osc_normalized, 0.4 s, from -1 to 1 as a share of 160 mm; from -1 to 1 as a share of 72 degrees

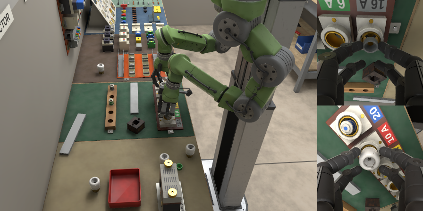R 259 -124 84, 0 0 -100, -83 56 0, 30, tips 18 -23 147, 18 23 146, -18 23 146, -18 -23 146. L 276 65 69, 20 0 -98, -1 100 0, 22, tips 19 19 147, 18 -19 147, -18 -15 146, -18 16 146. Base. Camera 392 1032 927, -7 -76 -64, -100 8 2

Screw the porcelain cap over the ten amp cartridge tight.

[0.002, -0.001, 0.000, 0.000, 0.000, 0.215, 0.84, 0.000, 0.056, -0.008, 0.000, -0.043, -0.002, 0.000, -0.050, -0.003, 0.000, 0.053, -0.001, 0.003, -0.001, -0.038, 0.000, 0.000, -0.003, 0.88, 0.000, 0.011, 0.003, 0.000, -0.019, 0.008, 0.000, 0.000, 0.000, 0.000, 0.000, 0.000, 0.000, 0.000, 0.000]
